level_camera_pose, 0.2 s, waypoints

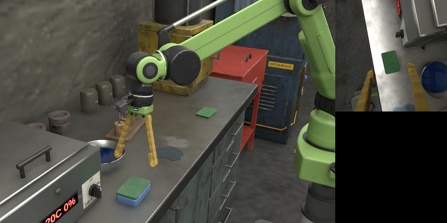R -72 526 869, -7 99 -15, -91 0 42, 96. Camera 641, 1 40 92, 100 -3 0
R482631467493599485409500542096

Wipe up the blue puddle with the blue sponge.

R481632465493598484409500540096
